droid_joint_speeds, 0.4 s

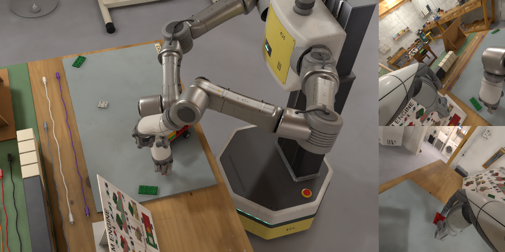R joints 81 4 -68 66 87 -55 -19, 618 266 42, 0 0 -100, -1 100 0, 5, tips 17 36 122, 18 67 123, 7 47 74, -11 44 66. L joints 97 84 -80 100 101 -59 14, 685 368 321, 0 0 -100, -91 43 0, 12, tips 16 -31 122, 18 -71 124, 7 -47 80, -11 -43 71. Torso joints 600. Base. Camera 900 1288 1518, -22 -61 -76, -96 29 4

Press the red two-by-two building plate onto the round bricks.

[0.19, 0.43, -0.11, 0.90, -0.69, -0.09, 1.79, 1.00, 0.000, 0.000, 0.000, 0.000, 0.000, 0.000, 0.000, 0.001, -0.009, 0.000, 0.004, -0.010, 0.00, 0.00, 0.00, -0.01, 0.00, 0.00, 0.00, 0.88, 0.000, 0.000, 0.000, 0.000, 0.000, 0.000, 0.000, 0.000, 0.000, 0.000, 0.000, 0.000, -0.001, 0.000, 0.000, 0.000]
